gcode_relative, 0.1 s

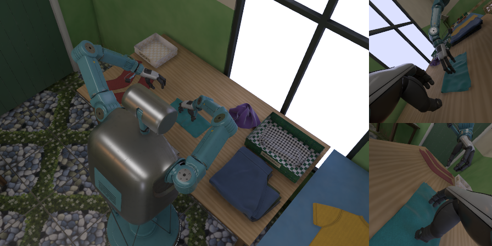R 501 125 31, 0 1 -100, 1 100 1, 75, tips 15 2 124, 21 92 126, 4 92 125. L 479 335 122, 20 -27 -94, -56 76 -34, 40, tips 15 -19 124, 21 -74 126, 4 -74 125. Base. Camera -347 -609 1538, 43 38 -82, 69 -72 3

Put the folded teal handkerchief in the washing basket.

T1 G91 G1 X0.0 Y0.0 Z-2.2 A0.0 B0.0 C0.0 S75.3
T2 G91 G1 X0.0 Y0.0 Z0.0 A0.0 B0.0 C0.0 S40.1
